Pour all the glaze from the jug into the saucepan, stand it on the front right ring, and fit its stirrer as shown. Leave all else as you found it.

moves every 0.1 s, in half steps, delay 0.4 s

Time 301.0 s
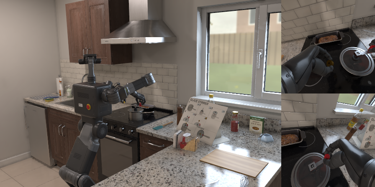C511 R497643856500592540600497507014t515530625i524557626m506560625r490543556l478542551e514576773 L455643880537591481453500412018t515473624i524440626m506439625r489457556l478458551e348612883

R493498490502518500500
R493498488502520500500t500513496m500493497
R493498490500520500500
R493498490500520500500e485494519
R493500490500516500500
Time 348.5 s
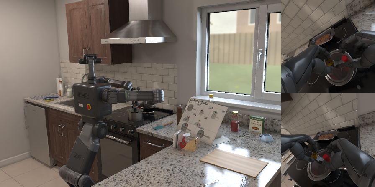C511 R496649855429547553560500580035t515522624i524572626m507572625r490540566l479539560e530602738 L483646864500600500459500409027t515474624i524432625m507432626r490459566l479461560e401592876

hold
hold
hold
hold
hold
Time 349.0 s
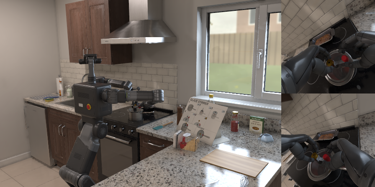C511 R496649855429547553560500580035t515522624i524572626m507571625r490540566l479539560e530602738 L483646864500600500459500409027t515474624i524432625m507432626r490459566l479461560e401592876

L496498498t500495500i500505500m500506500
L496498498500502500500
L496498498500504500500t500495500i500505500m500506500
L496498500500508500500t500498499i500502499m500502499
L496498500500520500500t500492498i499504499m499504498r500500499l500500499
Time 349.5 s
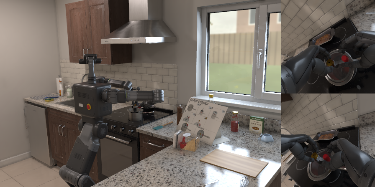C511 R496649855429547553560500580035t515522624i524572626m507572625r490540566l479539560e530602738 L483646864500600500459500409027t515474624i524432625m507432626r490459566l479461560e401592876

L496498500500538500500t501487496i499506498m499506497r500500497l500500497
L496498498500568500500t501486496i499507498m500507497l501500497
L496496500500594498500t500486496i499508498r500500497e428508528
L496496500498604498500r500500497l501499498
Re500500504 L496498500498602500500l500500498e443500517
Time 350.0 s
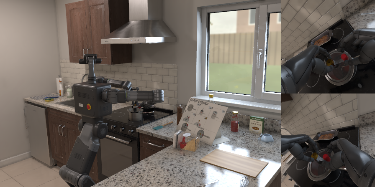C511 R496649855429547553560500580035t515522624i524572626m507572625r490540566l479539560e530602738 L483646863499600500449500414020t516471624i524436625m506437625r490459565l479461559e399592877

L498498500500596500500r500500497l500500498
Rt499500500 L498496498500588498500l500500498
L498496498498584498500r500499497l500499498
L496498498498584500500e510526499
L496498500498586500500r499499498l500499498
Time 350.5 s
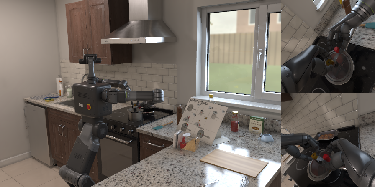C511 R496649855429547553560500580035t516522624i524572626m507572625r490540566l479539560e530602738 L482646864499600501403499477018t516470624i524436626m507437625r490459561l479460555e385594882

L498498498500592500500e545524486
Rt500501500 L498498498500600500500
L498498498500610500500r500499499l500499499
L498498498500612500500
L498496498500604500500
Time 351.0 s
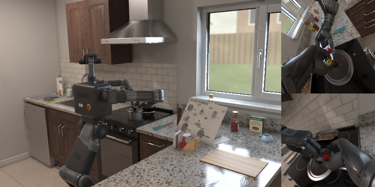C511 R496649855429547553560500580035t515522624i524572626m507572625r490540566l479539560e530602738 L482646864499600500413500550018t516470624i524436626m507437625r490458557l479459552e385599882

L496496496500590500500
L496496498500566500500e573484446
L496496498502534500500
hold
hold
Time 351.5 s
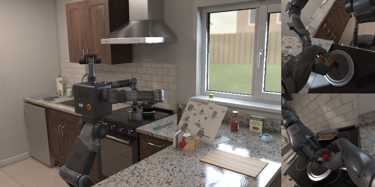C511 R496649855429547553560500580035t515522624i524572626m507572625r490540566l479539560e530602738 L483646864500600500488500599018t516470624i524437626m507437625r490458556l478458551e407603873

hold
hold
Rt500501500
hold
Rt500501501
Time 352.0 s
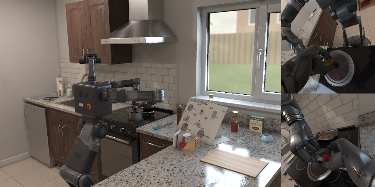C511 R496649855429547553560500580035t515522624i524572626m507571625r490540566l479539560e530602738 L483646863500600500510500600018t516470624i524437626m507437625r490458556l478458551e416601866

Rt500501501 Lt499489497i499506498m500506498
Lt500495499i500503499m500502499
L496498500500496500500t500501500i500499500m500499500
L496498500500480500500t500501500m500499500
Rt500501499 L494498500500458500500t500501500i500498500m500498500
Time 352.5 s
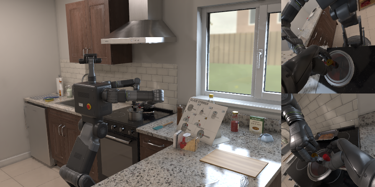C511 R496649855429547553560500580035t515522625i524572626m507572625r490540566l479539560e530602738 L483646863500600500510500600018t516470624i524437626m507437625r490458556l478458551e416601866

Rt500500499 L494498502500430498500t500502500i500498500m500498500e427510552
Rt500499499 L496498502500406498500i500497500m500498500
L496498500500394498500e397500553
L496498498498390498500
L496496498498398498500i500499500m500499500r500501502l500501501e416470532
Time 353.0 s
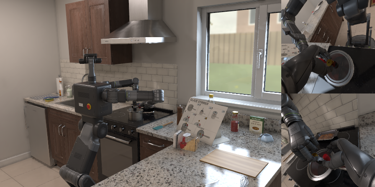C511 R497649855429547553560500580034t515523625i524572626m507572625r490540566l479539560e530602738 L483646863499600501489499599023t515473624i524435626m507435625r490458556l478458551e412602869

L498498498498408498500e441452519
L498498498500414498500l500501501
L500494498500418498500r500500502l500500503
L498500498500420500500r500502503l501501503
L498498498500418500500r500501506e506496498
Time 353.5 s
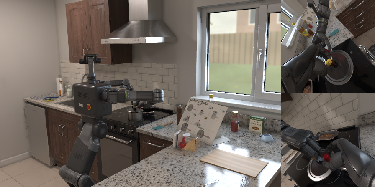C511 R496649855429547553560500580035t515522624i524572626m507572625r490540566l479539560e530602738 L482646864499600500415499553027t515474624i524432626m507433626r490458557l478459551e388600881

L498498498500412498500l501502503e518532499
L498498498500404498500l501502503
L500498500500396500500r500500502
L500498498500396500500r500500502l500500502
L500498498502406500500
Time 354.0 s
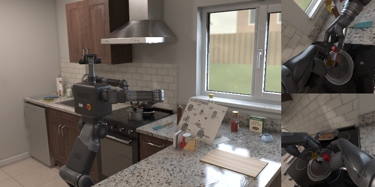C511 R496649855429547553560500580035t515522624i524572626m507572625r490540566l479539560e530602738 L482646863499600500401499483027t515474624i524432626m507432626r490460562l479460555e383590882

L498496498502426500500e560492473
L496498500500456502500l500499501
hold
hold
L496498500500500500500
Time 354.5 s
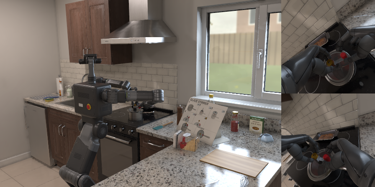C511 R496649855429547553560500580035t515522624i524572626m507572625r490540566l479539560e530602738 L483646863501600500447501415027t515474624i524432626m507432626r490460566l479461559e396593878

hold
hold
hold
hold
hold
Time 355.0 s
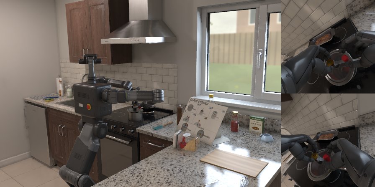C511 R496649855429547553560500580035t515522624i524572626m507572625r490540566l479539560e530602738 L482646863500600500459500409027t515474624i524432626m507432626r490460566l479461559e401592876

hold
hold
hold
hold
hold
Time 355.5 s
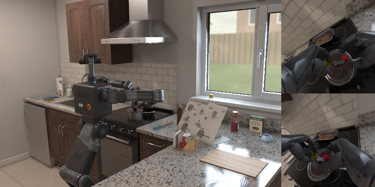C511 R496649855429547553560500580035t515522624i524572626m507572625r490540566l479539560e530602738 L483646863500600500459500409027t515474624i524432626m507432626r490460566l479461559e401592876

hold
hold
hold
hold
hold
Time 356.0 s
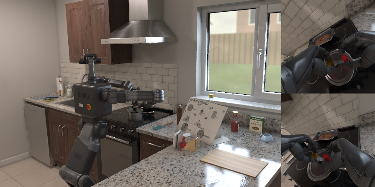C511 R496649855429547553560500580035t515522624i524572626m507572625r490540566l479539560e530602738 L483646863500600500459500409027t515474624i524432626m507432626r490460566l479461559e401592876

hold
hold
hold
hold
hold
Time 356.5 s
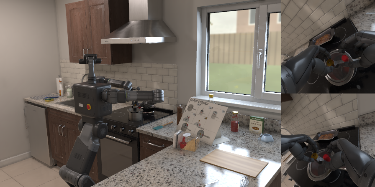C511 R496649855429547553560500580035t515522624i524572626m507572625r490540566l479539560e530602738 L483646863500600500459500409027t515474624i524432626m507432626r490460566l479461559e401592876

hold
hold
L496498498500502500500t500498500i500503500m500503500
Lt500495500i500506500m500506500
L496498500500504500500
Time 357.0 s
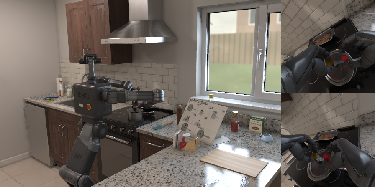C511 R496649855429547553560500580035t515522624i524572626m507572625r490540566l479539560e530602738 L483646863500600500459500409027t515474624i524432626m507432626r490460566l479461559e401592876

L496498500500508500500t499495500i499506500m500501500
L496498500500520500500t500495499i499503499m499503499
L496498500500538500500t500490497i499505498m499505497r500500497l500500498
L496500500500568500500t501486495i499508497m499508496l501500497
L496498500500592500500m500507497r500500497e432506526
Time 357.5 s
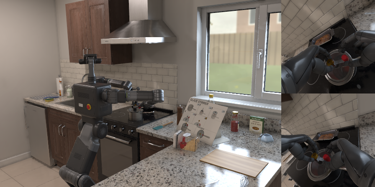C511 R496649855429547553560500580035t515522624i524572626m507572625r490540566l479539560e530602738 L482646863500600500457500410021t515472625i524436626m507436626r490460566l479461559e400592876

L496496500500602500500t500486496i499509498m500507498r500500497l501499498
L496496500498600498500r500500497l501500498e443502517
L498498500498592498500r500500497l500500498
L498496498498588498500
L498498498500584500500m500508497r500499497l500500498
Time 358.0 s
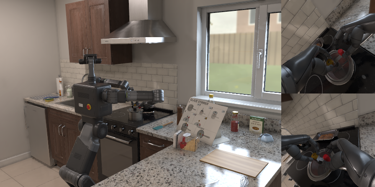C511 R496649855429547553560500580035t515522624i524572626m507572625r490540566l479539560e530602738 L482646863499600501417499445018t516470624i524436626m506437625r490460563l479461557e391593880

L496498498498584500500e512526499
L496498498498586500500i498508497r500499498l500499498
L496498498500590500500e543526488
L498498498500600500500r499499498l500499499
L498496498500608500500
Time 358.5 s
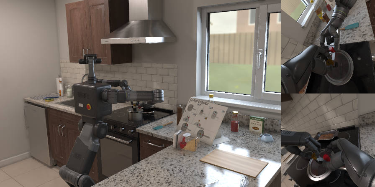C511 R496649855429547553560500580035t515522624i524572626m507572625r490540566l479539560e530602738 L482646863499600501402499520018t516470624i525437626m506437625r490459559l479460554e382596883

L498498498500612500500
L498496498500608498500t499486496r500498499l500499499e611496442
L496496498500592500500
L496496498500568500500
L496498498502536502500
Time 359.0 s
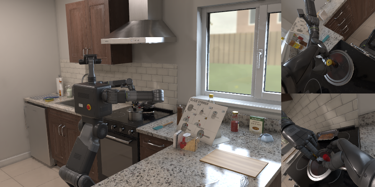C511 R496649855429547553560500580035t515522624i524572626m507572625r490540566l479539560e530602738 L482646863500600500452500587018t516470624i524437625m506437625r490458556l478459552e395602879

hold
Rt500501500 L494498502502502500500
hold
hold
hold
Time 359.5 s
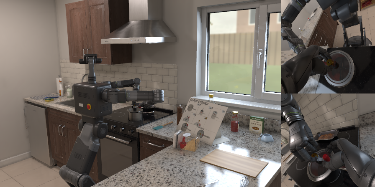C511 R497649855429547553560500580035t515522624i524572626m507572625r490540566l479539560e530602738 L483646863500600499509501600018t515470624i524437625m506438625r490457556l478458551e415601866

hold
hold
Lt500487496i499507498m500506498
L496496500500494500500t500494499i499503499m500503499
L496496498500476500500t500501500i500499500m500499500
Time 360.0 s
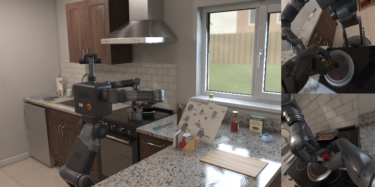C511 R496649855429547553560500580035t515522624i524572626m507572625r490540566l479539560e530602738 L483646863500600500510500600018t515470624i524437625m506438625r490457556l478458551e416601866

L496498500500452500500t500501500i500499500e448500537
L496498500502426500500t500501500i500498500m500498500
L494498502500402500500t500501500i500498500m500498500
L496496500500392498500t501502500i500497500m500498500
L496498500500390496500
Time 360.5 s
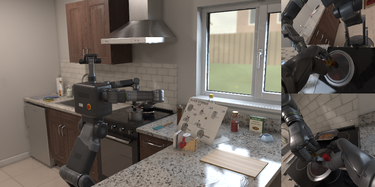C511 R497649855429547553560500580035t515522624i524572626m507572625r490540566l479539560e530602738 L483646863500600500498500600021t515472625i524436625m506436626r490457556l478458551e414602868

L498496498500398496500t500501500m500499499e422468528
L498498498498408498500m500500499e445448515
L498496498498414498500
L498500498500420498500m500499500r500501502l500501501
L498496498500420498500l500500503e496468498
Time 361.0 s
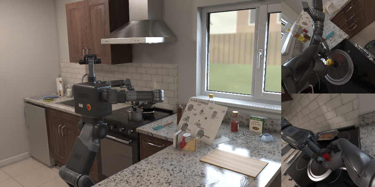C511 R496649855429547553560500580035t515522624i524572626m507572625r490540566l479539560e530602738 L482646863499600501423499564026t515474625i524433625m506433626r490457556l478458551e391601880

L498498496500416500500r500502506l501502505e510508499
L498498498500408500500r500501504l500501503e524530497
L500498500500402498500
L500498500500396498500r500500502l500500502
L498498498500396500500e576490472
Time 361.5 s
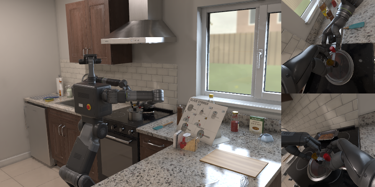C511 R496649855429547553560500580035t515522624i524572626m507572625r490540566l479539560e530602738 L482646863499600500400499495027t515474625i524432625m506432625r490458558l478459553e382589882

L498496498502410500500r500500502
L498496500502432502500r500500502l501500502
L496498500500464502500r500500502
L496500500500488502500r500500502
Ll500501501
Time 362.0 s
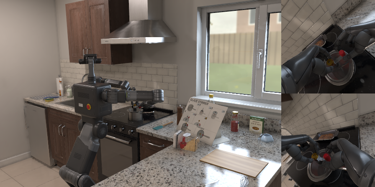C511 R496649855429547553560500580035t515522624i524572626m507572625r490540566l479539560e530602738 L482646863501600500439500421027t515474625i524432625m506432625r490459562l478460557e393592879

Lr500501501
Lr500501501
hold
hold
hold
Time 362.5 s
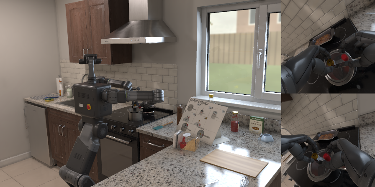C511 R496649855429547553560500580035t515522624i524572626m507572625r490540566l479539560e530602738 L482646863500600500459500409027t515474625i524432625m506432625r490459565l478460559e401592876

hold
hold
hold
hold
hold
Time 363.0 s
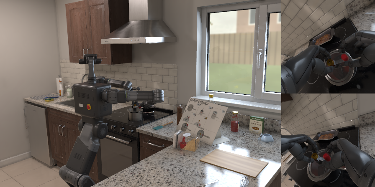C511 R496649855429547553560500580035t515522624i524572626m507572625r490540566l479539560e530602738 L482646863500600500459500409027t515474625i524432625m506432625r490460566l478461559e401592876

hold
hold
hold
hold
hold
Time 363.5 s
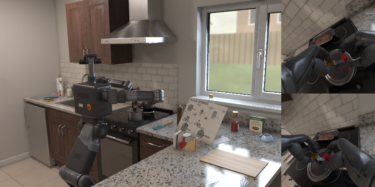C511 R496649855429547553560500580035t515522624i524572626m507572625r490540566l479539560e530602738 L482646863500600500459500409027t515474625i524432625m506432625r490460566l478461559e401592876

hold
hold
hold
hold
hold
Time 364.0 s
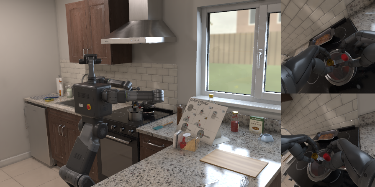C511 R496649855429547553560500580035t515522624i524572626m507572625r490540566l479539560e530602738 L482646863500600500459500409027t515474625i524432625m506432625r490460566l478461559e401592876

hold
Lt500499500i500501500
Lt500494500i500505500m500505500
L498498500500502500500
L498498500500504500500t500495500i500506500m500505500
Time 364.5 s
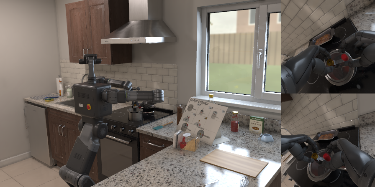C511 R496649855429547553560500580035t515522624i524572626m507572625r490540566l479539560e530602738 L482646863500600500459500409027t515474625i524432625m506432625r490460566l478461559e401592876

L496498500500508500500t500500499i499501500
L496498498500520500500t501493498i499504499m500502499
L498498498500538500500t501487496i499506498m500504498r500500497l501500498e469496514
L498498500500568500500t501483495i499508497m500505497
L496498500498594500500r500500497l501499497
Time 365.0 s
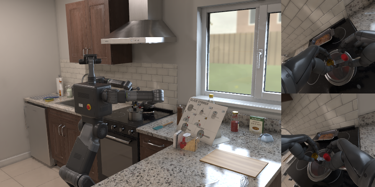C511 R496649855429547553560500580035t515522624i524572626m507572625r490540566l479539560e530602738 L483646863500600500457500410020t515471625i525436626m506436626r490460566l478461559e401592876

L494498500498602498500t500486496i498508497m500506498r500500497e427512526
L496498500500598498500r500500497l501500498e443500517
L498496500500592498500r500500497l500500498
L498496500498586500500
L498498500498584500500r500499497l500500498
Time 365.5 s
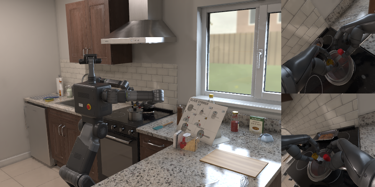C511 R496649855429547553560500580035t515522624i524572626m507572625r490540566l479539560e530602738 L482646863499600500416499445018t516469624i524436625m506436624r490460563l479460557e391593880

Re500500500 L498498500498584498500e510526499
L498496498500586498500r500499498l500499498
L498496498500592500500
L498498498500600500500r499499498l500499498e569530478
L498498498500608500500
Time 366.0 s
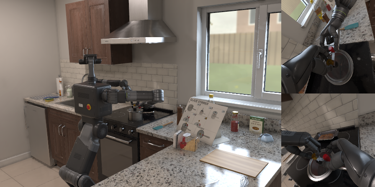C511 R496649855429547553560500580035t515522624i524572626m507572625r490540566l479539560e530602738 L482646863499600500402499520018t515469624i524436625m506437625r490459559l479460554e382596883

L498498498500612500500
L498498498500606500500e609492442
Rt499500500 L496496496500592500500
L496496498502568500500
L496496498502536500500
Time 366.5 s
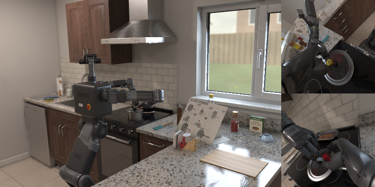C511 R496649855429547553560500580035t515522624i524572626m507572625r490540566l479539560e530602738 L483646863500600500452500588018t515469624i524436625m506437625r490458556l478459551e395602878

L494498500
hold
Rt500501500 Lt499486496i499508498r500499500l500499500
hold
hold
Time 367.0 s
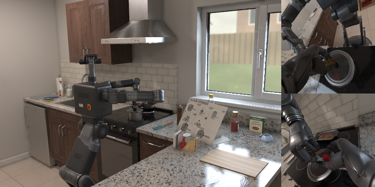C511 R497649855429547553560500580036t515521624i524572626m507572625r490540566l479539560e530602738 L483646863500600500510500600018t515470624i524436625m506437625r490458556l478459551e415601867

Rt500502500
hold
hold
Rt501502500
hold
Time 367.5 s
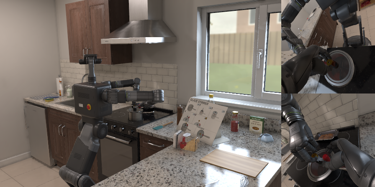C511 R496649855429547553560500580036t515521624i524572626m507572625r490540566l479539560e530602738 L483646863500600500510500600018t515470624i524436625m506437625r490458556l478458551e416601866

hold
hold
hold
hold
hold
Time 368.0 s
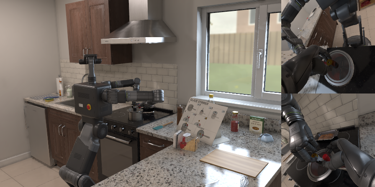C511 R496649855429547553560500580035t515522625i524572626m507572625r490540566l479539560e530602738 L483646863500600500509500600018t515470624i524436625m506437625r490457556l478458551e416601866

hold
hold
hold
Rt500501499
hold
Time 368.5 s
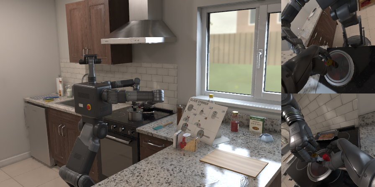C511 R496649855429547553560500580035t515522625i524572626m507572625r490540566l479539560e530602738 L483646863500600500509500600018t515470624i524436625m506437625r490457556l478458551e416601866

hold
hold
Rt499502500
hold
hold
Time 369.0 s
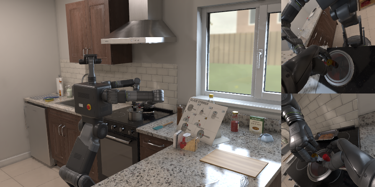C511 R496649855429547553560500580035t515522624i524572626m507572625r490540566l479539560e530602738 L483646863500600500509500600018t515470624i524436625m506437625r490457556l478458551e415601866

Lt499492498i500504499m500503499
L496498500500494500500t500499500i500501500m500501500
L496498500500476500500t500501500i500499500m500499500
Rt500501500 L496498500500454500500t500501500i500498500m500498500
L496498500500424500500t500501500i500497500m500497500e419504552
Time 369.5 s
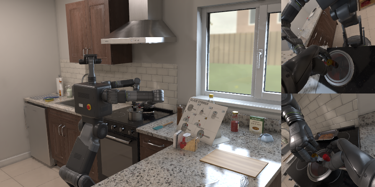C511 R496649855429547553560500580035t515522624i524572626m507572625r490540566l479539560e530602738 L483646863500600500509500600018t515470624i524436625m506437625r490457556l478458551e416601866

Rt500499500 L496498500500402498500t500502500
L494496500500392498500m500498500
L496494498500390498500r500502502l500501501
L498496498498398498500t501501500r500503503l501502505e420468528
L500496498498408496500r500503503
